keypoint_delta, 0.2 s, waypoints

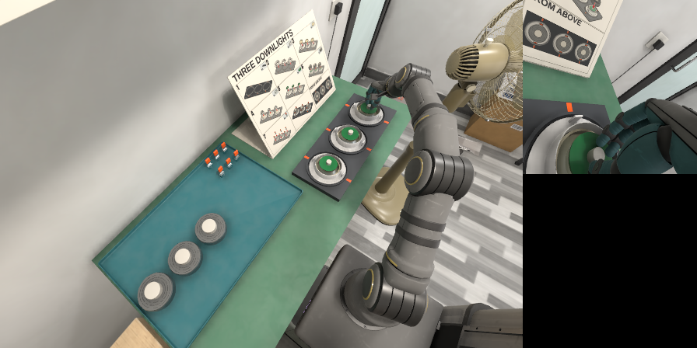R 351 624 642, -2 100 1, -5 -1 100, 14, tips 12 25 105, 20 52 105, 4 51 105. Base. Camera 688, -4 86 51, 100 5 0

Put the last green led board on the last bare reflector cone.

R494484495502501478500501521t501487500i500513500m500514500 B500500500
